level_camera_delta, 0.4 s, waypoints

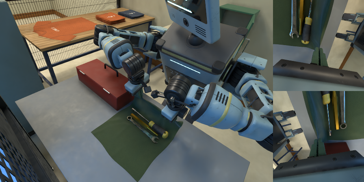R 51 510 553, 20 96 20, -67 28 -69, 2. L 195 507 414, 20 96 21, 67 -29 68, 2. Base. Camera 610, 4 66 75, 100 -7 0

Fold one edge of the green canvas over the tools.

R453518453517500483498 L452518453517500484498 B500500500
